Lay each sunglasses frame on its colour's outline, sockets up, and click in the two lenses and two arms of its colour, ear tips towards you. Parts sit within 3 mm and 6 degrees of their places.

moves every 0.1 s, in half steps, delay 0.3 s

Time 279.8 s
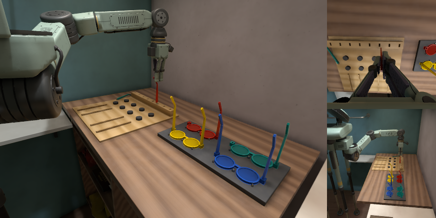C523 R497542443500600503564502423004e414495406

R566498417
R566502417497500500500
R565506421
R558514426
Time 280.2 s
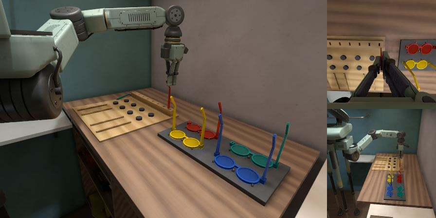C523 R513542423500600502564502423004e425491407

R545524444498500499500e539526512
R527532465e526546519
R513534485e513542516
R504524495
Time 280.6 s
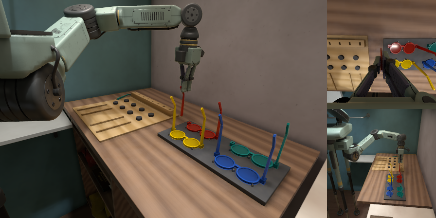C523 R524544409499600501564502423004e433490407

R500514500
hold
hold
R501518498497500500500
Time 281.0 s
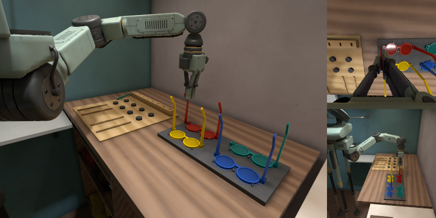C523 R527549405500600501564501423004e437497410

R504524495496500499500
R507530495494500500500
R508532496494500500500
R507536498
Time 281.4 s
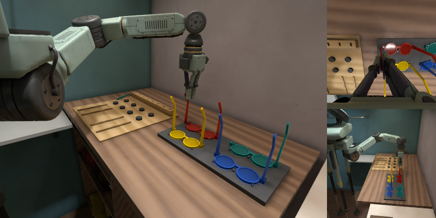C523 R527549405500600499564499423004e438498410

R503538500498500499500
R500538503498500499500
R499538504
R497538503
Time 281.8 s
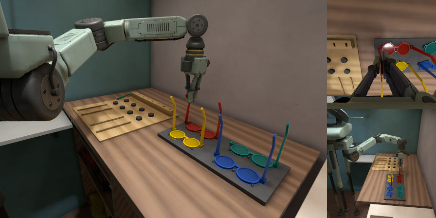C523 R529552403500600497564498423006e439499411

R497540503
R500532503
hold
hold
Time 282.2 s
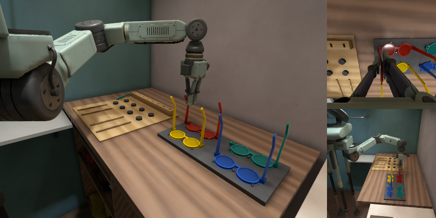C523 R528555403500600497564498423006e439501411

hold
hold
hold
hold
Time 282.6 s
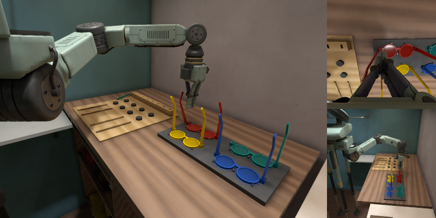C523 R529559404500600496564497423000e438502412

hold
hold
hold
R499500502500494500518
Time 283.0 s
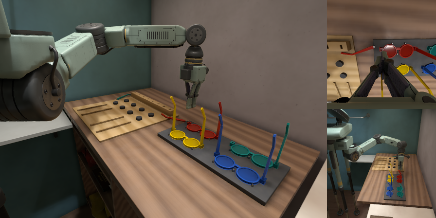C523 R529559404500600496564497423000e438502412

R497500503498488499500
R494502508498478499500
R489502509497468497500
R488504511497462497500
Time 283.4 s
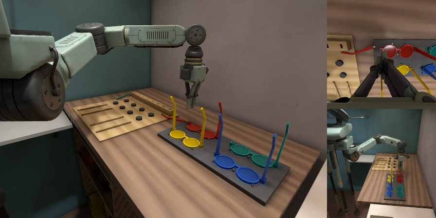C523 R528559404501600496566497425000e438502412

R488504511497462497500
R491504511494462498500
R491504511494462498500
R488504511496462499500
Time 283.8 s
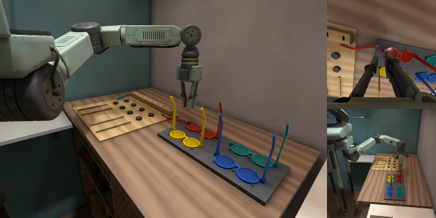C523 R526559406504600495583494445018e434502412

R488502511496462499500
R490502512494462498500
R491504511494462498500
R489504509493462499500
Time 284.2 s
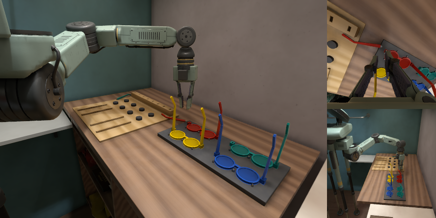C523 R524560409507599492595491471018e429501411

R488504511493462499500
R490504512493462499500
R491504511493464499500
R491504511493464499500
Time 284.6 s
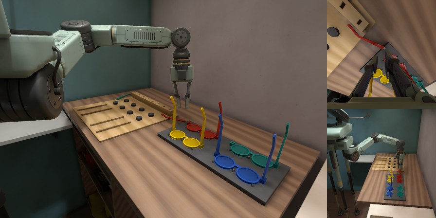C523 R522561411511599490599489499018e425501411

R488504511493462499500
R489506509492462501500
R489506509492462501500
R491506511492464501500
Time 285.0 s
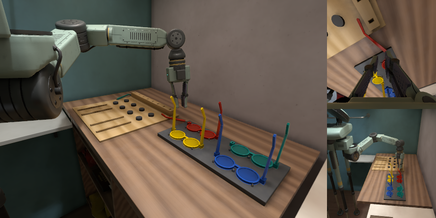C523 R520561413514598488596489527018e421500410

R490506512492464501500e481504497
R490506512492462501500e483508499
R489506509490462502500e484502497
R491508508490464502500
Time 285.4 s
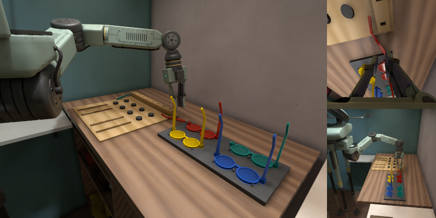C523 R518563415517598486586492550018e419500409

R491508511490464502500
R491510511489464501500
R492514509489464501500
R495520506492468501500
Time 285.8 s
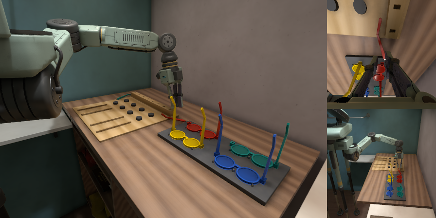C523 R515564418520597484567498574018e415500409

R497524503493476502500
R502520501496486502500
R503514500
R501508498
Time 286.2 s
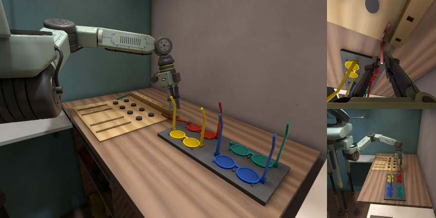C523 R514568419523596483548504587018e413501408

hold
hold
hold
hold
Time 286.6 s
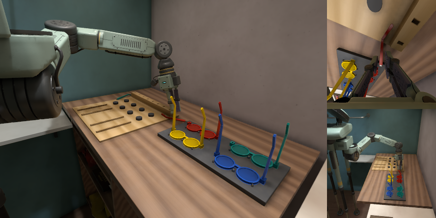C523 R515570419523596483546505589018e413501409

hold
R501502498
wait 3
R500502500500502497500
R500504500502504494500
R501512498502506491500
R504520495503506490500
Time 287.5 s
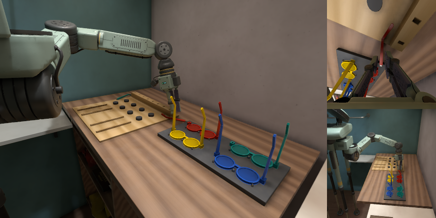C523 R515571419523596483546505588018e413502409

R508530494
R511534493
R510526495
R505516497500500500482
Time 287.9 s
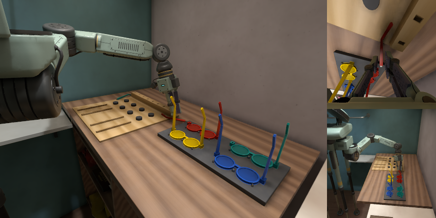C523 R515573418528595483550501587018e411504409

R501508498
hold
R500502500
hold
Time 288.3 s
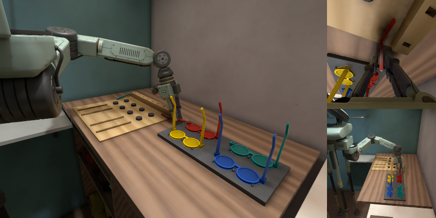C523 R517579417528594483550500587017e412507410

hold
R500500500
hold
hold
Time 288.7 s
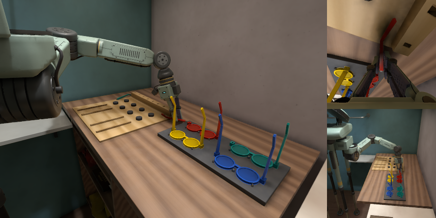C523 R517579417529594483550500587010e412507410

R500494500
R498486499
R497468497
R497456497500502500500
R498454496501512496500
R500460494504524493500
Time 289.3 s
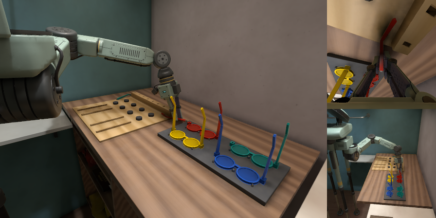C523 R517577417528594483550500587010e411505409

R501472496503532490500
R503482497503534490500
R504488498503536487500
R504490495504536485500
